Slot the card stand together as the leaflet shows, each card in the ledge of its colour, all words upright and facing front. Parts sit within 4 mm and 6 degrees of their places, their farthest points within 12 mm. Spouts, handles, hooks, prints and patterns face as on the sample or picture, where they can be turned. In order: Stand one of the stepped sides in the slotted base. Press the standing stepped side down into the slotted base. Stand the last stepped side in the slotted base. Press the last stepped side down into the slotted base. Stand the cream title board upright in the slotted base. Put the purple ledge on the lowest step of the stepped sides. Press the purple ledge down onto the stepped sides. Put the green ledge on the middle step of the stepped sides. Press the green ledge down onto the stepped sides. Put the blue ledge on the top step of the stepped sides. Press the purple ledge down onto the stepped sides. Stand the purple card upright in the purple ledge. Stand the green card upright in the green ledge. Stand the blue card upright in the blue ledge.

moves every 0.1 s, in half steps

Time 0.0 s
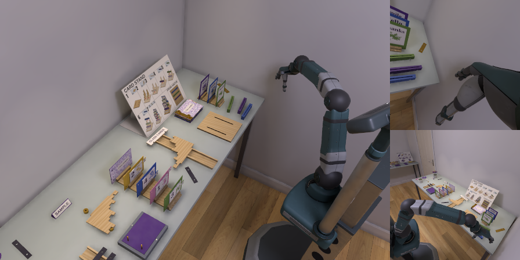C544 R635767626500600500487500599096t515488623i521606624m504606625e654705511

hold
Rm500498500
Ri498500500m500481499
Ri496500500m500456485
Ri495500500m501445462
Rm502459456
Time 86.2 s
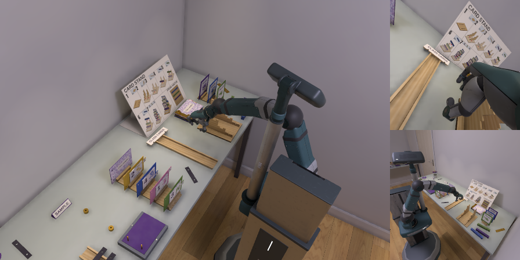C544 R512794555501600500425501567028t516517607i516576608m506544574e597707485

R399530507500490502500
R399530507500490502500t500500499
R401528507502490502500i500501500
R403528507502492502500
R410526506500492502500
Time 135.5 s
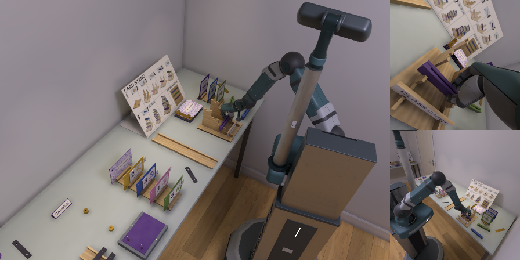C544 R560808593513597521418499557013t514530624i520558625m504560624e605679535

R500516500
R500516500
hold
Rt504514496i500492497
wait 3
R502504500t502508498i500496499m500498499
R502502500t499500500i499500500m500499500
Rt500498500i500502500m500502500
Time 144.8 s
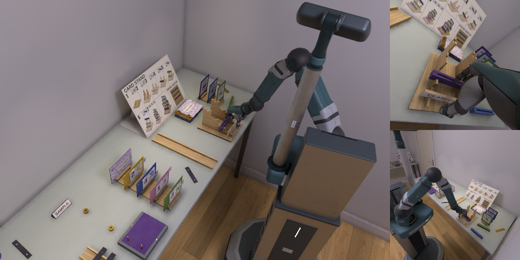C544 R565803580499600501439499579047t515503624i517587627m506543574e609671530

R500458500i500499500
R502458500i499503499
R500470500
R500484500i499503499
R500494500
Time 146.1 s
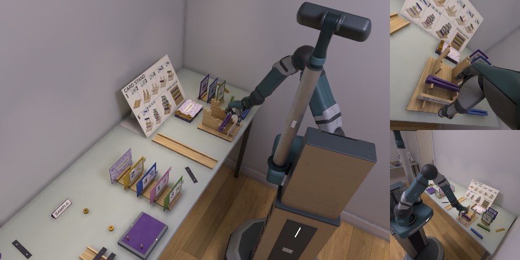C544 R565795580500600500439500579061t516497624i517597626m505549599e612666525

Rt500490499i505510498m499554537
Rt500493499m500543516
Rt500496499m500522502
Ri500501500m500513500
Rm500508500
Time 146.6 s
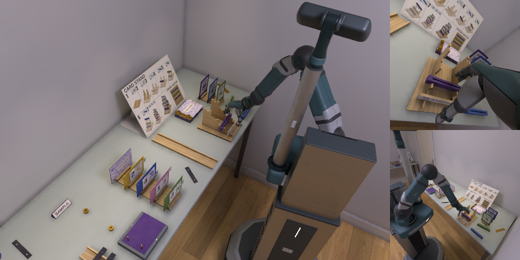C544 R565795580500600500439500579096t515488623i521606624m504604626e612666525

hold
hold
R491480494509482494500t500518502i500488502m500489500
R482464489517468487500m500488500
R486470489514472488500t500515501i500487500m500489500
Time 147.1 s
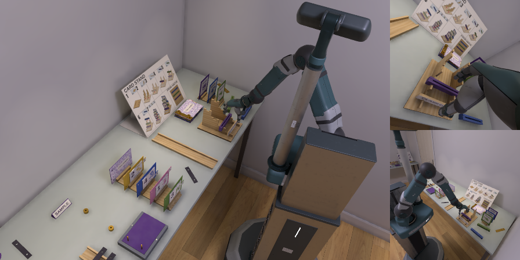C544 R563790579505600507428499570077t516503625i521595626m504596626e613664523

R495488495t500511500i500491500m500489500
Rt500512500i500491500m500488500
Rt500512500i500489500m500488500
Rt500510500i500491500m500488500
Rt500509500i500490500m500488500
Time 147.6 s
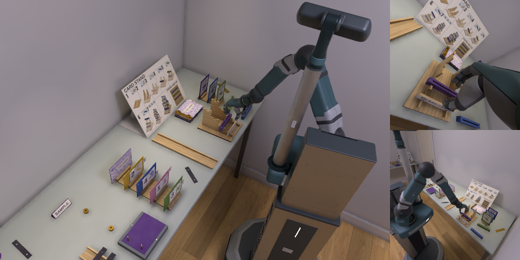C544 R563790579506599508427499568047t515518625i521580626m504580626e613663522

Rt500499500i500499500m500499500
Rt500505499i500495499m500498499 B501500500
Rt500501499m500498499 B507500500
Rt500507499i500493499m500495499 B519500500
Rt500501500i500496500m500496500 B534500500
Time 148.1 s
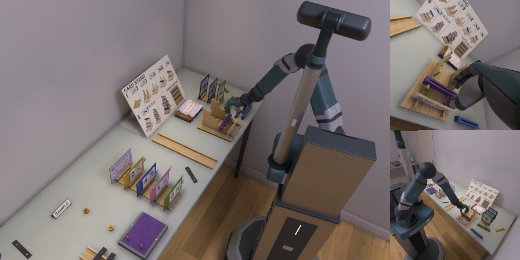C544 R564790583506599509427499568032t516524624i521571625m504572625e614663525

Rt500503500i500498500m500499500 B546500500
Rt500508498i500495499m500498499 B556500501
Rt500501500i500499500m500499500 B563500501
Rt500497501i500501501 B566500501
R500500502m500500501 B566500501
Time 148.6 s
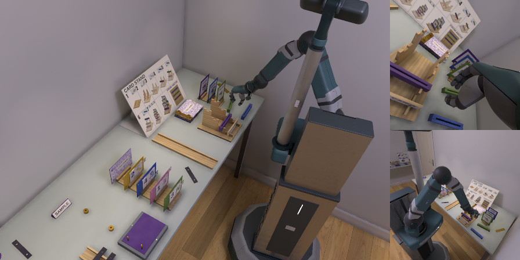C544 R574790612506599508427499568029t515526624i521570625m504570625e623663551

B562500501
B555500501
B544500500
B532500500
Rt500499500 B518500500
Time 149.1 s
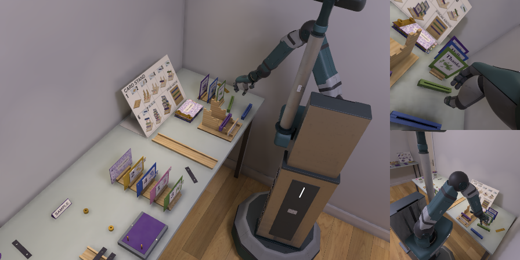C544 R582790634506599508426499568031t515524625i521570626m504570625e632663576

hold
hold
hold
hold
hold
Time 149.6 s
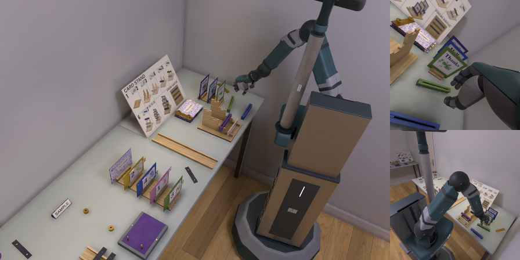C544 R582790634506599508426499568032t515523625i521570626m504570625e632663577

R493528495509482494500
R483556491519464485500
R479568490522458481500
R483558493521464485500
R491534494514478492500
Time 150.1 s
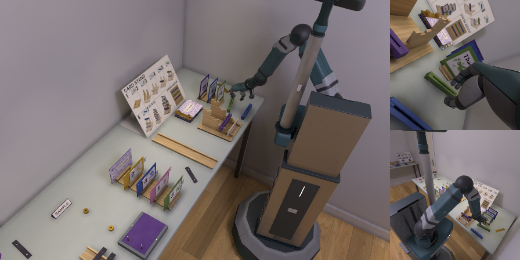C544 R579802633513596524412500547032t515523625i521570626m504570625e625670582

hold
R498500500
R500500498500500500500
hold
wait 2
R485516516
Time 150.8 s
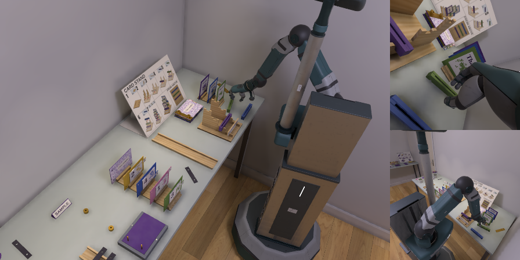C544 R578803633513595527410500544032t515523625i521570626m504570625e624672583

R470534529
R468544531498500500500
R476540522
R488534512
R495532505
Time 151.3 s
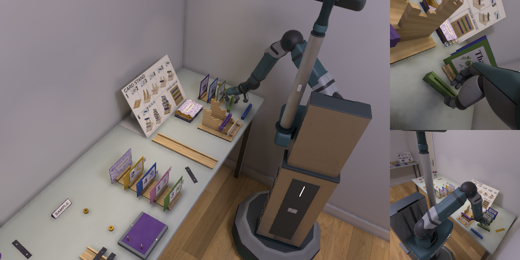C544 R572813639513596526410500544032t515523625i521570626m504570625e618681588

R498528502
R498524500
R500514498
hold
hold
Rt500506500i500494500m500495500
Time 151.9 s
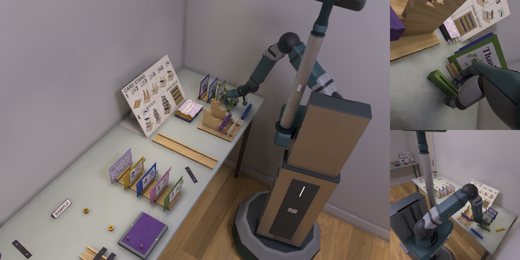C544 R572817639513596526410500544032t515523625i521570626m504570625e616685590

hold
Ri500493500m500495500
Rt500505500i500493500m500495500
Rt500504500i500493500m500495500
Rt500504500i500493500m500495500
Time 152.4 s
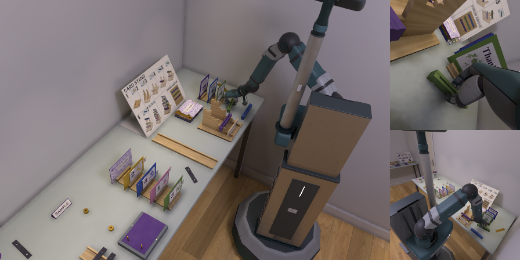C544 R572817639513596526410500544016t515530625i521561626m504563625e616685590

Rt500503499i500497499m500499500
Rt500510497i500494497m500499499
Rt501516495i499491496m500497498
Rt501517495i499489496m500495498
Rt502516495
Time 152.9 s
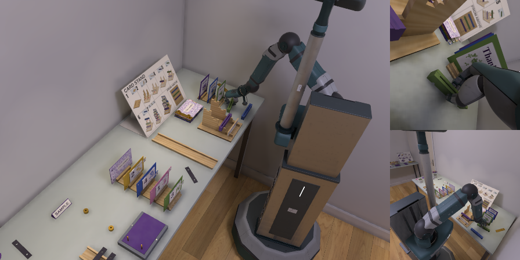C544 R572817639513596526410500544014t515532624i521559626m504562625e616685590

Ri500488496
Rm500495498
hold
hold
R500494500
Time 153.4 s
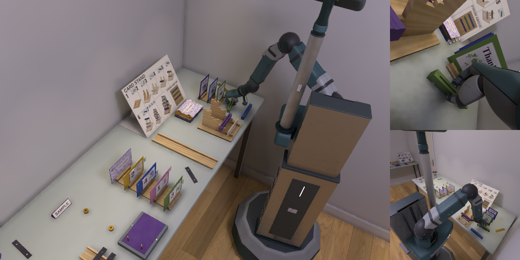C544 R572817639513596526410500544013t515532624i522559626m504562625e616685590

R500486500
R500472500
R500462500
R502456500
R502458500
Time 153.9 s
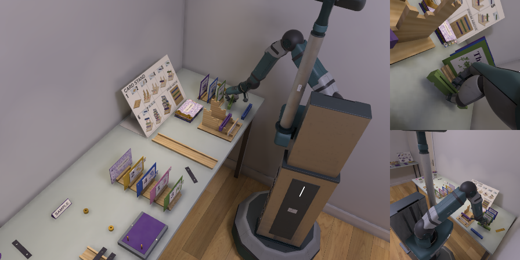C544 R572810639513596526410500544013t515532624i522559626m504562625e619679587

R500470500
R500484500
hold
hold
hold
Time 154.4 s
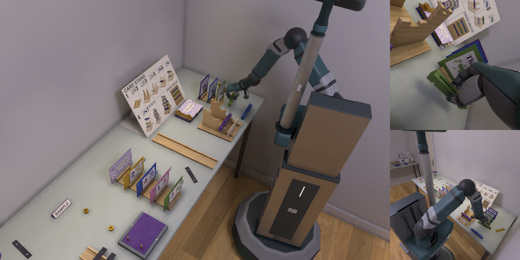C544 R572806639513596526410500544013t515532624i522559626m504562625e620676586

R500464500
R500428502
R495408505
R490414512
R479418525500502502500
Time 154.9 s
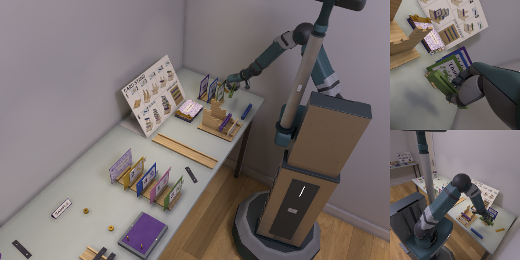C544 R571790640513596527410500544013t515532624i522559626m504562625e626667579

R474426530
R482454519
R493482507
R500498502
hold
hold
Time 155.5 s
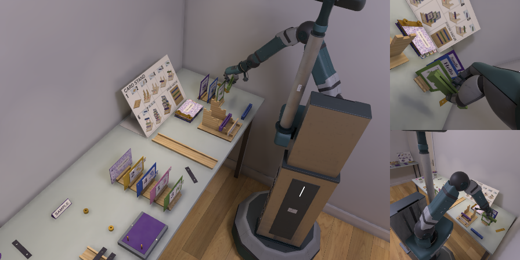C544 R567780644512596526410499544013t515532624i522559626m504562625e629664577

hold
B497500499
B490500497
B478500494
B466500491
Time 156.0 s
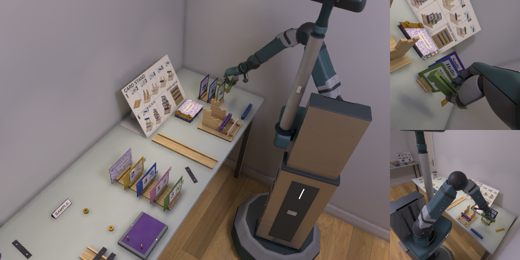C544 R567780640513596526411499545013t515532624i522559626m504562625e628664573

B455501487
B446501485
B439501483
B434501483
B430501481
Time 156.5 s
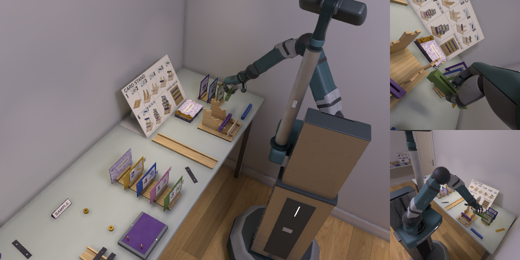C544 R563780617514596525414499550013t515532624i522559626m504562625e621664549

B429501481
B430501481
Rt503516495i498488496 B434501481
B440501483
B447501485
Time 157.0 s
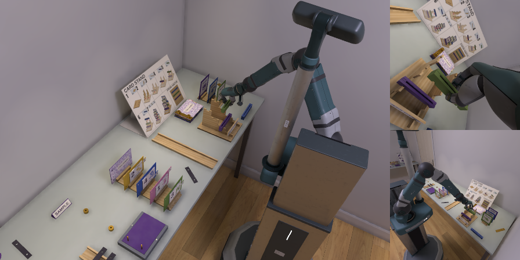C544 R558780594516596525417499555013t516532624i521559626m504561625e611664519

B456501488
B467500492
B478500495
hold
hold
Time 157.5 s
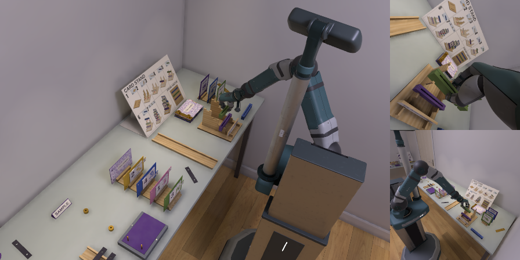C544 R555780582516596524418499558013t516532624i520559626m504561625e605664506

hold
hold
hold
Rt501516495
hold
